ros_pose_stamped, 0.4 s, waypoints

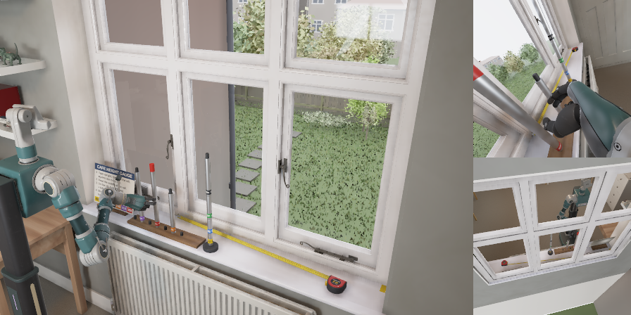R 509 -229 222, 89 -1 -45, -1 -100 0, 30, tips 16 26 123, 23 71 125, 6 72 124, -10 41 65, -21 39 58. Base. Camera -851 -1555 1233, 79 47 -39, 51 -86 -1
pose: {position: {x: 0.5089, y: -0.2291, z: 0.2221}, orientation: {x: 0.851, y: -0.005, z: 0.524, w: 0.005}}
gripper: {position: 0.0303}
thumb: {thumb_x: 0.0156, thumb_y: 0.0261, thumb_z: 0.1234}
index: {index_x: 0.0233, index_y: 0.0711, index_z: 0.1247}
middle: {middle_x: 0.0063, middle_y: 0.0718, middle_z: 0.1243}
ring: {ring_x: -0.0099, ring_y: 0.0406, ring_z: 0.0646}
little: {little_x: -0.0212, little_y: 0.0393, little_z: 0.0584}
base: {forward: 0.0000, left: 0.0000, turn_left: 0.000}

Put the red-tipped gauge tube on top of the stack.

pose: {position: {x: 0.5092, y: -0.2014, z: 0.1994}, orientation: {x: 0.851, y: -0.005, z: 0.525, w: 0.003}}
gripper: {position: 0.0361}
thumb: {thumb_x: 0.0146, thumb_y: 0.0212, thumb_z: 0.1244}
index: {index_x: 0.0233, index_y: 0.0721, index_z: 0.1257}
middle: {middle_x: 0.0063, middle_y: 0.0728, middle_z: 0.1253}
ring: {ring_x: -0.0099, ring_y: 0.0406, ring_z: 0.0666}
little: {little_x: -0.0212, little_y: 0.0393, little_z: 0.0594}
base: {forward: 0.0000, left: -0.0001, turn_left: 0.000}
